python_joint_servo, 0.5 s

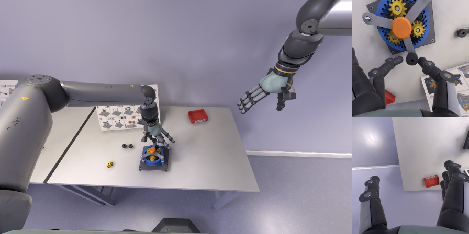R joints 142 42 -137 100 -76 34 47, 528 -328 396, 0 0 -100, 0 100 0, 126, tips 0 -75 145, 23 74 147, 0 74 147, -23 74 147. L joints 93 24 -113 90 -68 2 44, 546 127 124, 1 1 -100, 38 92 1, 30, tips 0 25 145, 23 -102 129, 0 -23 147, -23 -102 129. Torso joints 871. Base. Camera 137 -1 748, 68 2 -73, 2 -100 0
right.servo_j([2.471, 0.728, -2.396, 1.749, -1.321, 0.589, 0.823])
right.gripper.move(0.126)
right.move_thumb(0.000, -0.075, 0.145)
right.move_index(0.023, 0.074, 0.147)
right.move_middle(0.000, 0.074, 0.147)
right.move_ring(-0.023, 0.074, 0.147)
left.servo_j([1.617, 0.420, -1.967, 1.578, -1.195, 0.028, 0.767])
left.gripper.move(0.030)
left.move_thumb(0.000, 0.025, 0.145)
left.move_index(0.023, -0.102, 0.129)
left.move_middle(0.000, -0.023, 0.147)
left.move_ring(-0.023, -0.102, 0.129)
torso.move(0.871)
base.move(0.000, 0.000, 0.000)

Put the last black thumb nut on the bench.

right.servo_j([2.469, 0.727, -2.395, 1.748, -1.320, 0.589, 0.824])
left.servo_j([1.620, 0.436, -1.971, 1.591, -1.191, 0.027, 0.764])
left.gripper.move(0.029)
left.move_thumb(0.000, 0.024, 0.145)
left.move_index(0.023, -0.103, 0.129)
left.move_middle(0.000, -0.023, 0.146)
left.move_ring(-0.023, -0.103, 0.129)
